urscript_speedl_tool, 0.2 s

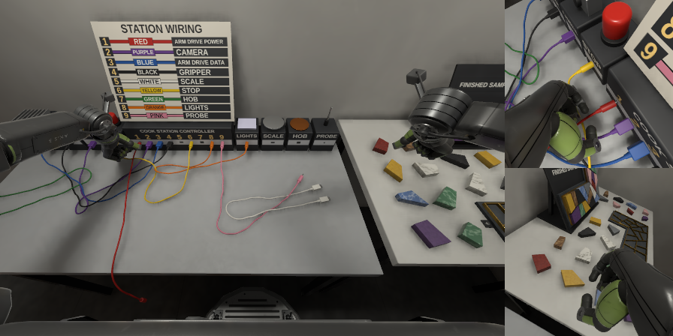R 420 390 383, -4 94 34, 100 0 9, 11, tips 17 28 106, 18 65 108, 7 43 74, -10 40 66, -22 39 59. L -430 534 504, 41 86 29, 91 -40 -11, 11, tips 17 -29 106, 18 -65 108, 7 -44 74, -10 -40 66, -21 -39 59. Base. Head 0 51. Camera 1415, 0 78 62, 100 0 0

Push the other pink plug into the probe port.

speedl(in_tool([0.000, -0.002, -0.001, 0.00, 0.00, 0.00]), a=5) # right
rq_move(226) # right
set_thumb([0.000, 0.000, 0.000]) # right
set_index([0.000, 0.000, 0.000]) # right
set_middle([0.000, 0.000, 0.000]) # right
set_ring([0.000, 0.000, 0.000]) # right
set_little([0.000, 0.000, 0.000]) # right
speedl(in_tool([0.048, -0.007, 0.015, 0.00, 0.00, 0.00]), a=5) # left
rq_move(226) # left
set_thumb([0.000, 0.000, 0.000]) # left
set_index([0.000, 0.000, 0.000]) # left
set_middle([0.000, 0.000, 0.000]) # left
set_ring([0.000, 0.000, 0.000]) # left
set_little([0.000, 0.000, 0.000]) # left
set_base([0.000, 0.000, 0.00])
set_head([0.00, 0.00])
